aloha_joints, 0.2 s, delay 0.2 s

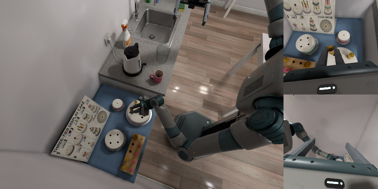R joints 126 41 -128 99 26 59 -105, 549 -44 755, -25 96 -11, 97 25 0, 128. L joints 17 25 -24 105 -2 -86 -127, 658 337 200, 57 31 -76, 47 -88 -1, 23. Torso joints 927. Base. Camera 442 592 1196, 20 -37 -91, -86 -51 2
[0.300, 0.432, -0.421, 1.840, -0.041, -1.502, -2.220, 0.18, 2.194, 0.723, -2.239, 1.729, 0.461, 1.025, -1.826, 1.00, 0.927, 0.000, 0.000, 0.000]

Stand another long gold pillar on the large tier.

[0.300, 0.427, -0.432, 1.821, -0.035, -1.466, -2.226, 0.12, 2.194, 0.724, -2.239, 1.729, 0.461, 1.026, -1.827, 1.00, 0.927, 0.000, 0.000, 0.000]
